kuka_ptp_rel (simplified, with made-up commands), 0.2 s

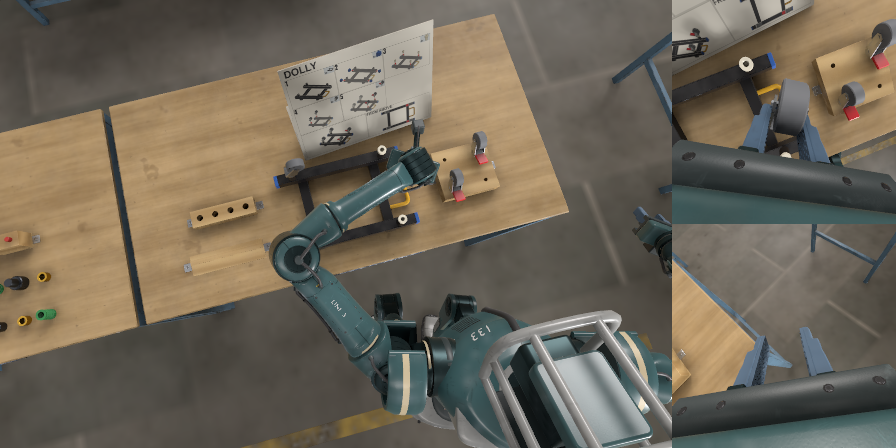R joints 84 100 -73 138 -119 75 62, 393 -421 1061, 64 -25 -73, -36 -93 0, 38. L joints 120 43 -112 104 -81 69 41, 513 167 1060, 32 -11 -94, -31 -95 0, 30. Torso joints 389. Base. Camera 196 344 1990, 17 1 -98, 2 -100 0

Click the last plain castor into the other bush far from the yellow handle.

R: PTP_REL {A1 0.02, A2 -0.02, A3 0.03, A4 0.00, A5 0.02, A6 0.05, A7 0.00}
L: PTP_REL {A1 0.80, A2 9.43, A3 0.55, A4 5.21, A5 1.02, A6 1.00, A7 -12.02}
L: GRIP(0.0)
